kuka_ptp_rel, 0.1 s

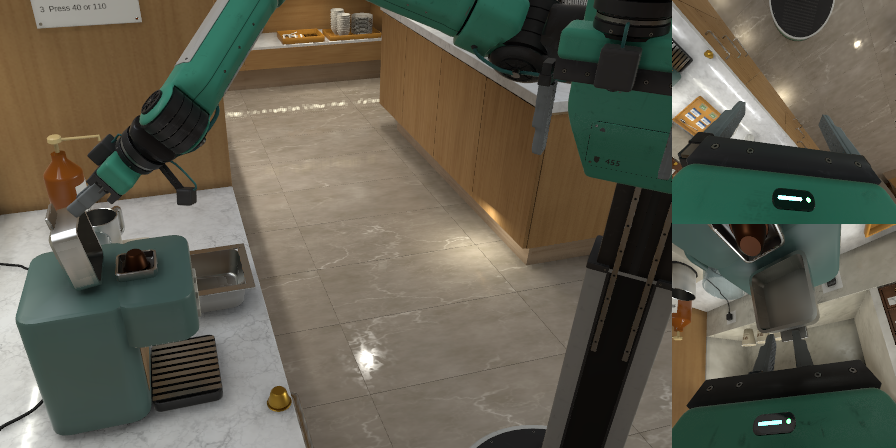R joints -40 121 7 87 -123 52 -77, 611 -751 385, 33 -69 -64, 89 45 -2, 25. L joints 124 9 -99 91 -57 87 -101, 497 -71 571, 0 0 -100, 0 100 0, 110. Torso joints 890. Camera 1121 -22 825, -75 -43 -51, -49 87 0

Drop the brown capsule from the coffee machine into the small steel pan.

R: PTP_REL {A1 3.18, A2 -1.37, A3 -1.63, A4 2.15, A5 2.01, A6 -0.64, A7 -3.93}
R: GRIP(37.1)
L: PTP_REL {A1 -0.03, A2 -0.04, A3 -0.01, A4 -0.09, A5 -0.01, A6 0.02, A7 -0.05}
